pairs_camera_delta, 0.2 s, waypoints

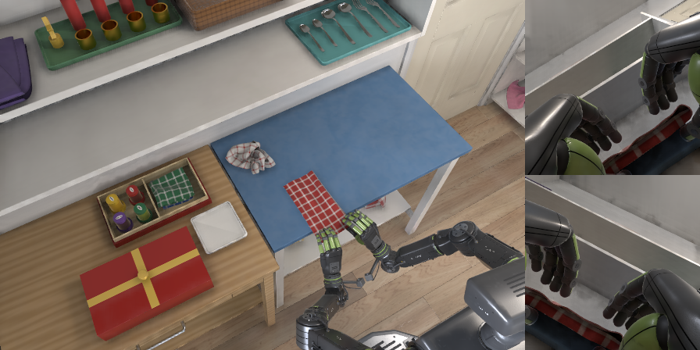R 299 170 1544, -74 -55 39, -12 -45 -88, 31, tips 16 20 125, 21 67 126, 4 66 126, -12 68 122, -27 91 109. L 229 208 1529, -25 -80 54, -8 57 82, 30, tips 15 -22 125, 21 -68 126, 4 -67 125, -12 -67 122, -28 -69 109. Base. Camera 2206, -4 -54 -84

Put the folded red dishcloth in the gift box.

R: position x=+1 y=+1 z=+2 grip=-10 thumb thumb_x=-1 thumb_y=+5 thumb_z=+0 index index_x=+0 index_y=-6 index_z=+0 middle middle_x=+0 middle_y=-6 middle_z=+0 ring ring_x=+0 ring_y=-5 ring_z=+0 little little_x=+0 little_y=+0 little_z=+0 | L: position x=+0 y=+1 z=+2 grip=-9 thumb thumb_x=+0 thumb_y=-5 thumb_z=+0 index index_x=+0 index_y=+6 index_z=+0 middle middle_x=+0 middle_y=+5 middle_z=+0 ring ring_x=+0 ring_y=+5 ring_z=+0 little little_x=+0 little_y=+5 little_z=+0 | base forward=+0 left=+0 turn_left=+0.0
